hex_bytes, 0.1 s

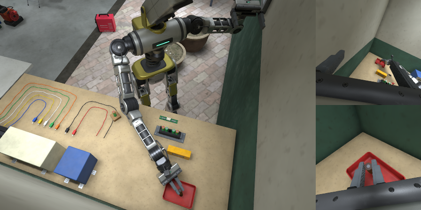R 84 964 116, 52 50 -69, -80 1 -59, 17. L 390 517 721, 1 22 -97, -100 -9 -3, 110. Base. Camera 1053, -2 85 52, 100 2 0

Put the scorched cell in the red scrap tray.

7D0801857800800800FFF800800800800800800000800800800
